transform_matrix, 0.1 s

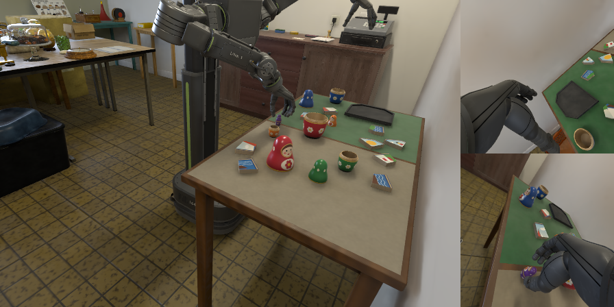R 425 -210 845, 0 0 -100, 53 85 0, 31, tips 13 17 105, 18 60 106, 3 61 105, -10 61 102, -23 64 92. L 538 185 1125, 0 0 -100, -100 0 0, 81, tips 13 10 103, 18 -89 104, 3 -90 105, -11 -90 102, -24 -88 86. Base. Camera 774 -1071 1205, -46 72 -51, 83 56 5
right matrix: -0.851 0.525 -0.002 0.425 0.525 0.851 0.000 -0.210 0.002 -0.001 -1.000 0.845; gripper: 0.031; thumb: 0.013 0.017 0.105; index: 0.018 0.060 0.106; middle: 0.003 0.061 0.105; ring: -0.010 0.061 0.102; little: -0.023 0.064 0.092
left matrix: 0.001 -1.000 -0.002 0.538 -1.000 -0.001 0.000 0.185 0.000 0.002 -1.000 1.125; gripper: 0.081; thumb: 0.013 0.010 0.103; index: 0.018 -0.089 0.104; middle: 0.003 -0.090 0.105; ring: -0.011 -0.090 0.102; little: -0.024 -0.088 0.086
base: 0.000 0.000 0.000

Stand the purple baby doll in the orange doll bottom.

right matrix: -0.851 0.526 -0.001 0.425 0.526 0.851 0.000 -0.210 0.001 -0.001 -1.000 0.838; gripper: 0.021; thumb: 0.013 0.022 0.103; index: 0.018 0.057 0.105; middle: 0.003 0.059 0.105; ring: -0.010 0.060 0.102; little: -0.023 0.062 0.092
left matrix: 0.001 -1.000 -0.002 0.538 -1.000 -0.001 -0.001 0.185 0.001 0.002 -1.000 1.125
